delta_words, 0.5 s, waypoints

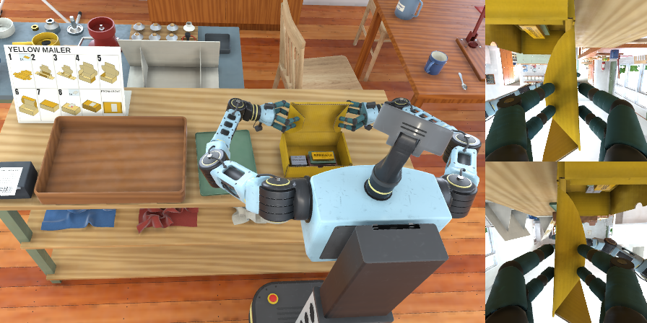R 442 1107 1073, -98 18 -8, 8 -1 -100, 31, tips 19 -24 131, 19 23 130, -19 24 130, -19 -23 131. L 262 1106 1059, 98 17 8, -8 0 100, 31, tips 19 24 130, 19 -23 130, -19 -23 130, -19 24 130. Base. Camera 1275, 5 79 61, 100 -7 0

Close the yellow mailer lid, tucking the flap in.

R right 53 up 1 near 6 tipaway 0 open 9t500493501i500508500m500509501r500492501 L left 52 near 13 tipaway 0 close 7t500495499i500508499m500505499r500491498 B500500500
